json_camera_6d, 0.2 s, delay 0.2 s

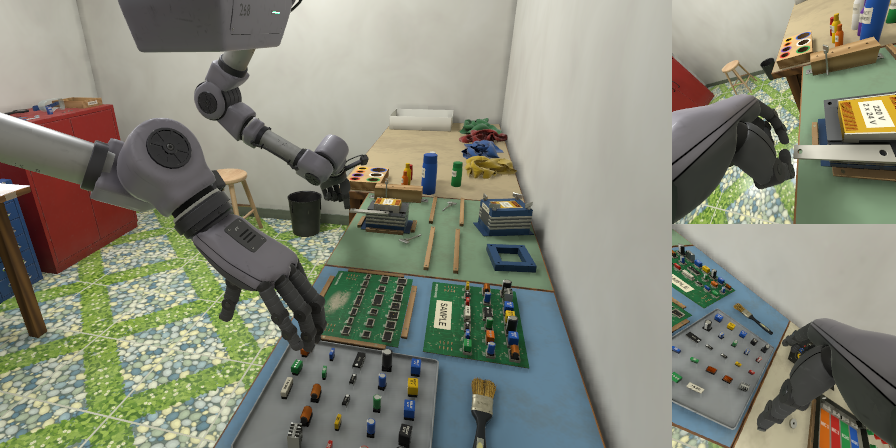R -79 116 533, 2 92 39, 96 9 -25, 96, tips 15 -12 123, 26 105 124, 5 106 125, -16 106 122, -40 102 103. L 32 -49 1297, 26 89 38, 20 33 -92, 1, tips 15 -33 109, 22 -55 110, 5 -44 74, -11 -40 66, -27 -38 59. Base. Camera 1316, -2 -92 -40
{"right": {"position": [-0.079, 0.116, 0.533], "rotation": [0.271, -0.384, 0.883, 0.962, 0.093, -0.255], "gripper": 0.096, "thumb": [0.015, -0.012, 0.123], "index": [0.026, 0.105, 0.124], "middle": [0.005, 0.106, 0.125], "ring": [-0.016, 0.106, 0.122], "little": [-0.040, 0.102, 0.103]}, "left": {"position": [0.032, -0.049, 1.297], "rotation": [0.946, -0.312, 0.091, 0.199, 0.334, -0.921], "gripper": 0.001, "thumb": [0.015, -0.033, 0.109], "index": [0.022, -0.055, 0.110], "middle": [0.005, -0.044, 0.074], "ring": [-0.011, -0.040, 0.066], "little": [-0.027, -0.038, 0.059]}, "base": [0.000, 0.000, 0.000]}

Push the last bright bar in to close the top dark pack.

{"right": {"position": [-0.079, 0.116, 0.532], "rotation": [0.271, -0.384, 0.883, 0.962, 0.092, -0.255], "gripper": 0.096, "thumb": [0.015, -0.012, 0.123], "index": [0.026, 0.105, 0.124], "middle": [0.005, 0.106, 0.125], "ring": [-0.016, 0.106, 0.122], "little": [-0.040, 0.102, 0.103]}, "left": {"position": [0.040, -0.032, 1.302], "rotation": [0.929, -0.354, 0.110, 0.236, 0.335, -0.912], "gripper": 0.000, "thumb": [0.015, -0.040, 0.109], "index": [0.021, -0.050, 0.110], "middle": [0.005, -0.044, 0.075], "ring": [-0.012, -0.040, 0.065], "little": [-0.027, -0.038, 0.059]}, "base": [0.000, 0.000, 0.000]}
